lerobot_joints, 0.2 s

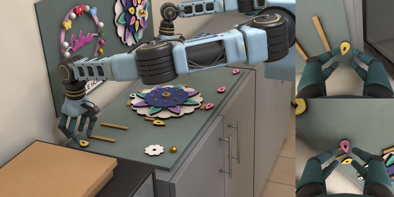R joints 69 38 -74 71 -99 76 60, 593 -203 55, 12 21 -97, -87 49 0, 32, tips 19 -24 131, 19 24 131, -19 24 131, -19 -24 131. L joints 85 40 -100 55 -86 70 92, 618 339 53, 11 -2 -99, 22 98 1, 32, tips 18 24 131, 19 -24 131, -19 -24 131, -19 24 131. Torso joints 676. Base. Camera -179 1299 747, 44 -78 -44, -89 -45 -9
{"right_j1.pos": 69.4, "right_j2.pos": 38.0, "right_j3.pos": -73.5, "right_j4.pos": 71.3, "right_j5.pos": -99.4, "right_j6.pos": 75.7, "right_j7.pos": 59.7, "right_grip.pos": 28, "right_thumb_x.pos": 18.6, "right_thumb_y.pos": -23.8, "right_thumb_z.pos": 131.1, "right_index_x.pos": 18.6, "right_index_y.pos": 24.2, "right_index_z.pos": 130.7, "right_middle_x.pos": -18.6, "right_middle_y.pos": 24.1, "right_middle_z.pos": 130.7, "right_ring_x.pos": -18.6, "right_ring_y.pos": -24.4, "right_ring_z.pos": 131.2, "left_j1.pos": 85.1, "left_j2.pos": 40.3, "left_j3.pos": -99.8, "left_j4.pos": 55.2, "left_j5.pos": -86.3, "left_j6.pos": 70.4, "left_j7.pos": 92.1, "left_grip.pos": 28, "left_thumb_x.pos": 18.4, "left_thumb_y.pos": 24.2, "left_thumb_z.pos": 131.3, "left_index_x.pos": 18.6, "left_index_y.pos": -23.7, "left_index_z.pos": 131.0, "left_middle_x.pos": -18.6, "left_middle_y.pos": -23.7, "left_middle_z.pos": 131.2, "left_ring_x.pos": -18.6, "left_ring_y.pos": 23.6, "left_ring_z.pos": 131.2, "t1.pos": 675.7, "forward.pos": 0.0, "left.pos": 0.0, "turn_left.pos": 0.0}

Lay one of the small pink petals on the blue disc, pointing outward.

{"right_j1.pos": 68.4, "right_j2.pos": 38.1, "right_j3.pos": -73.8, "right_j4.pos": 71.2, "right_j5.pos": -99.7, "right_j6.pos": 74.7, "right_j7.pos": 59.5, "right_grip.pos": 28, "right_thumb_x.pos": 18.6, "right_thumb_y.pos": -24.4, "right_thumb_z.pos": 131.2, "right_index_x.pos": 18.6, "right_index_y.pos": 24.6, "right_index_z.pos": 130.7, "right_middle_x.pos": -18.6, "right_middle_y.pos": 23.7, "right_middle_z.pos": 131.0, "right_ring_x.pos": -18.6, "right_ring_y.pos": -24.7, "right_ring_z.pos": 131.2, "left_j1.pos": 85.1, "left_j2.pos": 40.3, "left_j3.pos": -99.8, "left_j4.pos": 55.2, "left_j5.pos": -86.3, "left_j6.pos": 70.4, "left_j7.pos": 92.1, "left_grip.pos": 28, "left_thumb_x.pos": 18.4, "left_thumb_y.pos": 23.6, "left_thumb_z.pos": 131.7, "left_index_x.pos": 18.6, "left_index_y.pos": -24.0, "left_index_z.pos": 131.0, "left_middle_x.pos": -18.6, "left_middle_y.pos": -23.5, "left_middle_z.pos": 131.4, "left_ring_x.pos": -18.6, "left_ring_y.pos": 23.3, "left_ring_z.pos": 131.4, "t1.pos": 675.6, "forward.pos": -0.2, "left.pos": 0.2, "turn_left.pos": 0.0}
